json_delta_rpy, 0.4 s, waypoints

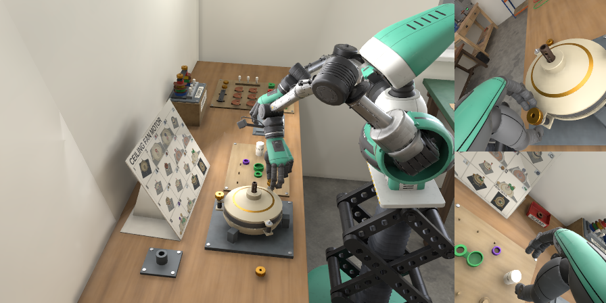R 442 -209 151, 0 1 -100, 100 1 0, 51, tips 15 14 124, 23 80 125, 6 80 125, -10 40 66, -22 39 60. L 409 94 103, 1 2 -100, 36 -93 -1, 34, tips 15 -22 124, 24 -72 126, 7 -72 125, -10 -41 66, -22 -40 59. Base. Camera 456 1283 926, 7 -85 -52, -99 -10 3

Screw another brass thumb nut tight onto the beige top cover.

{"right": {"position": {"x": 0.2, "y": 0.2, "z": -0.1}, "grip": 0.53, "thumb": {"thumb_x": 0.1, "thumb_y": 0.6, "thumb_z": 0.0}, "index": {"index_x": 0.0, "index_y": -0.4, "index_z": 0.0}, "middle": {"middle_x": -0.1, "middle_y": -0.7, "middle_z": 0.1}, "ring": {"ring_x": 0.0, "ring_y": 0.0, "ring_z": -0.3}, "little": {"little_x": 0.2, "little_y": 0.0, "little_z": -0.5}}, "left": {"position": {"x": 0.0, "y": 0.8, "z": -1.0}, "rotation": {"roll": 0.0, "pitch": 0.0, "yaw": -1.4}, "grip": 0.21, "thumb": {"thumb_x": -0.9, "thumb_y": -6.8, "thumb_z": 0.0}, "index": {"index_x": 0.0, "index_y": 11.4, "index_z": 0.1}, "middle": {"middle_x": 0.0, "middle_y": 8.2, "middle_z": 0.0}, "ring": {"ring_x": 0.0, "ring_y": 0.0, "ring_z": 0.1}, "little": {"little_x": 0.1, "little_y": 0.0, "little_z": 0.1}}, "base": {"forward": 0.0, "left": -0.1, "turn_left": 0.0}}
